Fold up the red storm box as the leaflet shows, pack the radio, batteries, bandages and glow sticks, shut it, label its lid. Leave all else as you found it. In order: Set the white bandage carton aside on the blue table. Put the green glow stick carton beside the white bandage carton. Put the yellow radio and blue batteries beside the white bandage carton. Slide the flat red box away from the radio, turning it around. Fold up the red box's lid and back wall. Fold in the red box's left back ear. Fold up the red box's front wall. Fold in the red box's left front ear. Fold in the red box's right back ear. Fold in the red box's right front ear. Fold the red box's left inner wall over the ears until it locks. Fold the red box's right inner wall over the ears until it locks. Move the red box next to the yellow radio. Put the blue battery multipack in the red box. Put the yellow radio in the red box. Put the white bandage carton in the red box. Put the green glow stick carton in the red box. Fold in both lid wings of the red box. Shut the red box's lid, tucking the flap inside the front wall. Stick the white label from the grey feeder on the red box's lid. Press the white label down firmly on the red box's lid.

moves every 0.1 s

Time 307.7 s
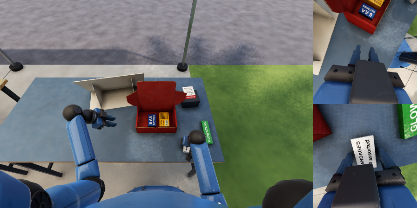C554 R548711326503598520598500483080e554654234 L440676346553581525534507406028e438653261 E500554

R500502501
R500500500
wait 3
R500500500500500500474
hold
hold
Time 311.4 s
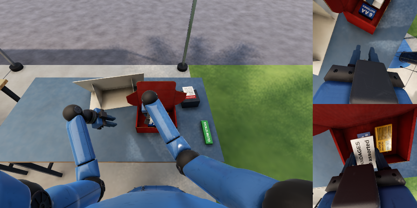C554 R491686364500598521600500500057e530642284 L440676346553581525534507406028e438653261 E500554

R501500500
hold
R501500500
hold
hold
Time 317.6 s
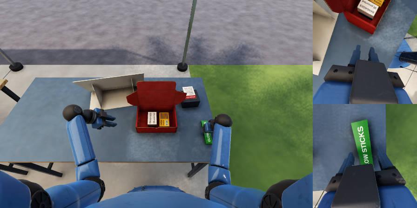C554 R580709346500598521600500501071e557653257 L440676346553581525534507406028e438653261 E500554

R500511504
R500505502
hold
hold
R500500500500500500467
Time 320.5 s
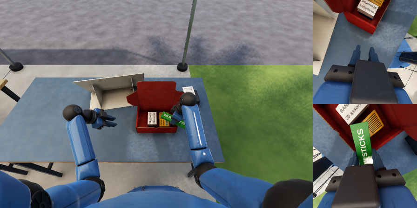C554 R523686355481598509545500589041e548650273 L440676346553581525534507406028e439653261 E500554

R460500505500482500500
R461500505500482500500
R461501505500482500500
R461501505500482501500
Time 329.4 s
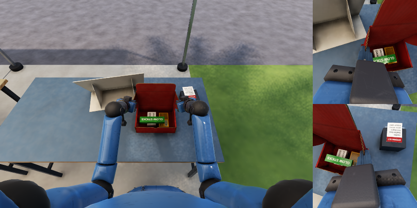C554 R531667374477569569594497534003e552653259 L466666374518568571596503472002e447653257 E500554

R492502493506517502500 L506503493505487499500
R492502493506517502500 L506503494505487498500
R492502493506516503500 L506504494505487498500
R493503493507515503500 L506505493506486497500
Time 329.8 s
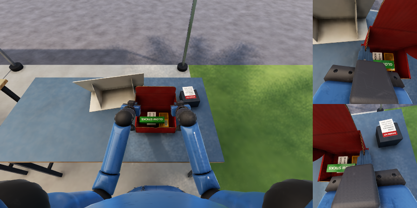C554 R528668371495562578600499507003e551654251 L468668371504562579600502494002e447654250 E500554

R493505493509514503500 L506506491508486497500
R495507490512511503500 L505508490511489497500
R498509487516505502500 L502511487515495498500
R500511486517499500500 L500513485517500500500
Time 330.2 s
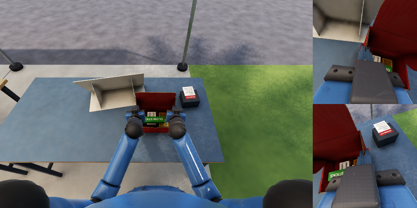C554 R526671367506547588600503491003e554654242 L470671367493546588599497509002e444654241 E500554

R501512486518496498500 L498513486517503502500
R501512488515496498500 L498513488515504502500
R500511492511497499500 L498512492511503502500
R500509495509498499500 L499510495509502501500
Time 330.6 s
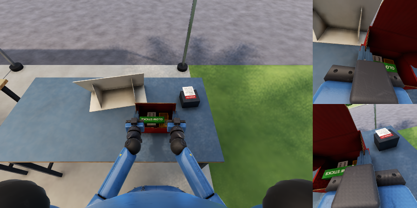C554 R527677362503525597600503497003e559654233 L470676362497525597600498504002e440653232 E500554

R500508495509499499500 L499509495508501501500
R500509495508499499500 L499509495508501501500
R500509495508498499500 L499509495508501501500
R500509495508498499500 L500509496508501502500
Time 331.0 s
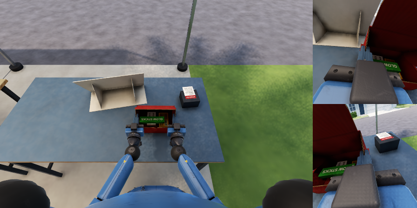C554 R527680360501511599600501499003e559653232 L469680360498511599600498502002e439653230 E500554

R500510496508499499500 L500509497508501502500
R499508497506499499500 L500507498506501501500
hold
hold
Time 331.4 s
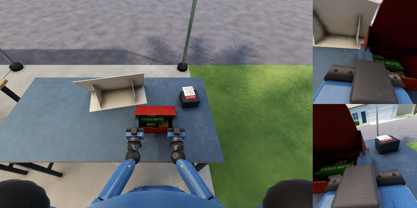C554 R527683359500501600600501499003e559653233 L469683358499502600600499501002e440653231 E500554

hold
L501500501500501501540
L501500501500501501540
L501500501500500501540
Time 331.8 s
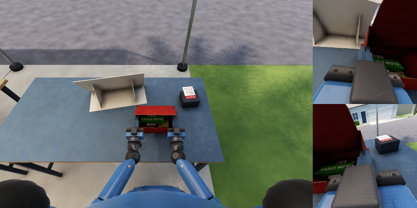C554 R527683359500501600600500500003e559653233 L470683358500501600600500500004e440653231 E500554

L500500501500500500540
L499499501500500500540
L499499501500500500527
R500500501500500500500
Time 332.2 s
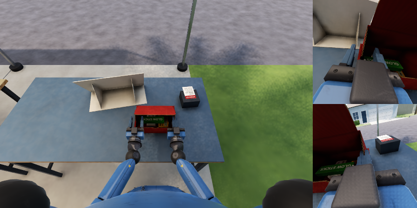C554 R526683359500501600600500500003e559653233 L470683359500501600600500500060e440653232 E500554

hold
L498499497499500501500
R501500500 L495498479498500502500
L492496464496500503500
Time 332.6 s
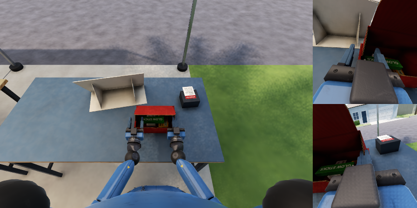C554 R526683359500501600600500500003e559653232 L469683355500503600600501500060e438653228 E500554

L489495470494499503500
L488495486493498503500
L489496494492497503500
L488495495492496502500
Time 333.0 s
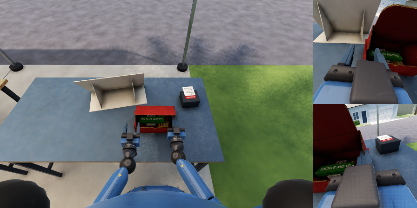C554 R527683359500501600600500500003e559653233 L464681346497514599600506502060e433650219 E500554

L485493494490496503500
L482491492487496505500
L484489494485498507500
L488488498484501509500
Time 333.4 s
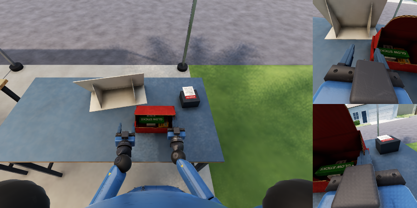C554 R527683359500501600600500500003e559653233 L457677343490531595599513506060e433648214 E500554

L493487503485504510500
L497486506487507511500
L499485507488508511500
L500485508488509511500
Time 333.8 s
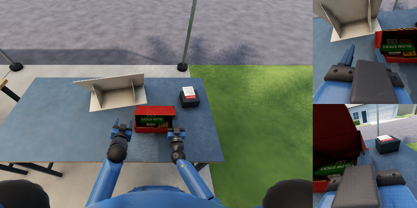C554 R527683359500501600600500500003e559653233 L455670345492549587596529493060e438650217 E500554

L500485509489510511500
L499485508489510511500
L500485508489509511500
L500485508489509511500
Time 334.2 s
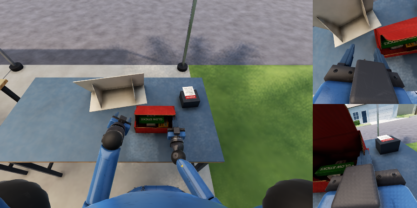C554 R527683359500501600600500500003e559653233 L455664348495562579587541473060e442653228 E500554

L501486508489510511500
L503486507490511510500
L505487507492512510500
L506488508493513511500
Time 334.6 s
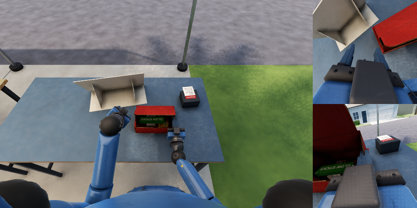C554 R527683359500501600600500500003e559653232 L456658352497572569574549453060e445654242 E500554

L507490508493513510500
L508491508494514510500
L509491508495514510500
L509491508495514510500
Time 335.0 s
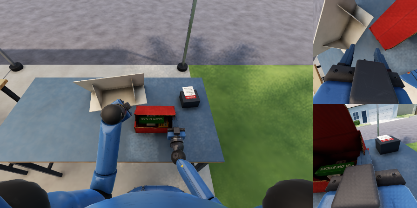C554 R527683359500501600600500500003e559653232 L459653355499578563553554435060e447654254 E500554

L509491507495514509500
L509491507495514509500
L510491508495514510500
L510491508495514510500
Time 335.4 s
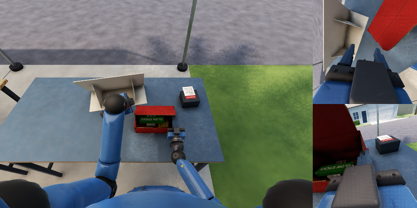C554 R527683359500501600600500500003e559653232 L463649358500582557530554421060e450652265 E500554

L511491507495514509500
L513491506495514509500
L525494505497512508500
L538497502498508505500
